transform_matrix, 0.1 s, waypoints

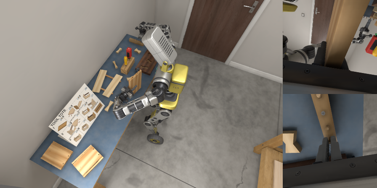R 391 -619 62, -1 0 -100, -17 -99 0, 6. L 286 23 117, -42 -91 1, 91 -42 0, 18. Base. Camera 12 904 1473, 12 -51 -85, -96 -27 3
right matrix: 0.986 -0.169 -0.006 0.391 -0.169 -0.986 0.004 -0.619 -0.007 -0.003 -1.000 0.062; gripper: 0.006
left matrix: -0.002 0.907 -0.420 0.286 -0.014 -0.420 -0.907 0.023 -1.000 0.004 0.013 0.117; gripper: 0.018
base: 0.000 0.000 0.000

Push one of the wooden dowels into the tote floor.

right matrix: 0.985 -0.171 -0.002 0.389 -0.171 -0.985 -0.003 -0.605 -0.001 0.004 -1.000 0.091; gripper: 0.000
left matrix: 0.007 0.908 -0.419 0.286 -0.011 -0.419 -0.908 0.024 -1.000 0.011 0.007 0.113; gripper: 0.000
